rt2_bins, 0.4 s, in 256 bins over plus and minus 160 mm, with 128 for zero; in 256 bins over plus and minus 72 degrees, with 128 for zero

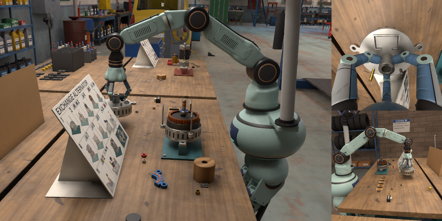R 630 79 116, 1 0 -100, -76 66 -1, 26, tips 0 -21 132, 19 10 131, -18 10 131. Base. Camera 358 1418 536, 4 -95 -32, -100 -5 3

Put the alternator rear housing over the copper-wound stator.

0 79 161 174 128 129 100 235 128 128 128 128 128 128 128 128 128 128 128 128
